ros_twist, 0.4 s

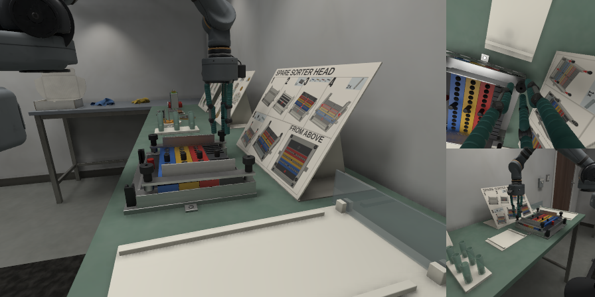R 610 5 95, 1 0 -100, 86 50 1, 32. Base. Camera 136 -510 248, 65 70 -30, 73 -69 -2

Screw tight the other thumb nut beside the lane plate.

twist: {linear: {x: 0.000, y: -0.001, z: -0.007}, angular: {x: -0.01, y: -0.01, z: -0.02}}
gripper: {position: 0.032}
cmd_vel: {linear: {x: 0.000, y: 0.000}, angular: {z: 0.000}}
